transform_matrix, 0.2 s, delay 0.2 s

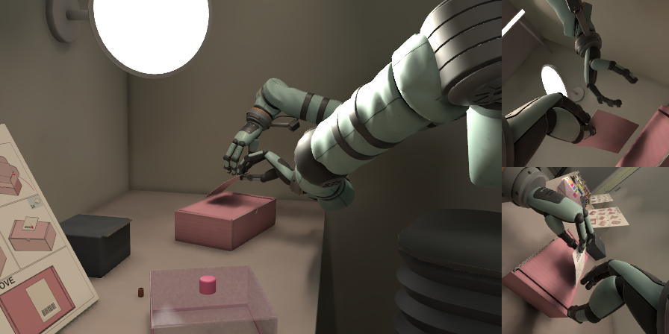R 642 -164 908, 20 3 -98, 6 100 4, 40, tips 12 13 105, 18 65 105, 4 66 105. L 584 -95 911, 85 35 -40, -43 0 -90, 0, tips 13 -35 104, 17 -44 105, 3 -45 105. Base. Camera -13 806 1120, 53 -83 -17, -84 -54 3
right matrix: -0.977 0.057 0.204 0.642 0.064 0.998 0.027 -0.164 -0.202 0.039 -0.979 0.908; gripper: 0.040; thumb: 0.012 0.013 0.105; index: 0.018 0.065 0.105; middle: 0.004 0.066 0.105
left matrix: 0.313 -0.428 0.848 0.584 -0.938 -0.002 0.345 -0.095 -0.146 -0.904 -0.402 0.911; gripper: 0.000; thumb: 0.013 -0.035 0.104; index: 0.017 -0.044 0.105; middle: 0.003 -0.045 0.105
base: 0.000 0.000 0.000

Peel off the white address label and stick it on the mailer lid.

right matrix: -0.977 0.058 0.205 0.644 0.064 0.998 0.026 -0.119 -0.203 0.039 -0.978 0.897
left matrix: 0.313 -0.429 0.847 0.574 -0.938 -0.003 0.346 -0.095 -0.146 -0.903 -0.403 0.889; thumb: 0.012 -0.043 0.101; index: 0.017 -0.038 0.102; middle: 0.003 -0.042 0.103
